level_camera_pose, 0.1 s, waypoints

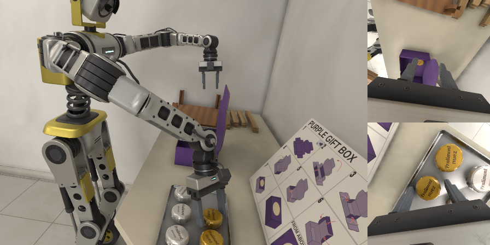R 119 446 493, 22 94 -27, -78 0 -63, 73. L 153 220 1111, 12 98 -19, 98 -14 -11, 51. Base. Camera 1311, 3 35 93, 100 -10 0
R530612373522594473422500437073 L538555528512598481598486489051 B500500500

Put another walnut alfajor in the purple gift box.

R530612373521594473422500437073 L538555528512598481598486488051
